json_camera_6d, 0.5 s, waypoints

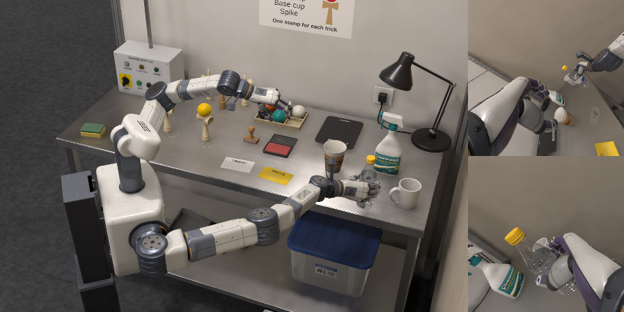R 483 87 2178, 56 -23 80, 82 33 -48, 53, tips 15 12 124, 21 80 125, 4 80 125, -12 80 122, -27 76 109. L 164 -144 2182, 50 62 60, -84 19 50, 56, tips 15 -11 125, 24 -82 126, 6 -83 125, -10 -40 66, -22 -39 59. Base. Camera 1504, -2 -81 -59
{"right": {"position": [0.483, 0.087, 2.178], "rotation": [0.149, -0.916, -0.373, 0.815, 0.327, -0.478], "gripper": 0.053, "thumb": [0.015, 0.012, 0.124], "index": [0.021, 0.080, 0.125], "middle": [0.004, 0.080, 0.125], "ring": [-0.012, 0.080, 0.122], "little": [-0.027, 0.076, 0.109]}, "left": {"position": [0.164, -0.144, 2.182], "rotation": [-0.198, 0.758, -0.621, -0.843, 0.192, 0.503], "gripper": 0.056, "thumb": [0.015, -0.011, 0.125], "index": [0.024, -0.082, 0.126], "middle": [0.006, -0.083, 0.125], "ring": [-0.010, -0.040, 0.066], "little": [-0.022, -0.039, 0.059]}, "base": [0.000, 0.000, 0.000]}

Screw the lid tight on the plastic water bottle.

{"right": {"position": [0.494, 0.108, 2.187], "rotation": [0.151, -0.915, -0.374, 0.810, 0.332, -0.484], "gripper": 0.038, "thumb": [0.019, 0.052, 0.113], "index": [0.020, 0.058, 0.121], "middle": [0.004, 0.069, 0.122], "ring": [-0.012, 0.076, 0.121], "little": [-0.027, 0.076, 0.109]}, "left": {"position": [0.163, -0.144, 2.182], "rotation": [-0.198, 0.758, -0.621, -0.842, 0.193, 0.504], "gripper": 0.056, "thumb": [0.015, -0.011, 0.125], "index": [0.024, -0.082, 0.126], "middle": [0.006, -0.083, 0.125], "ring": [-0.010, -0.040, 0.066], "little": [-0.021, -0.039, 0.059]}, "base": [0.000, 0.000, 0.000]}
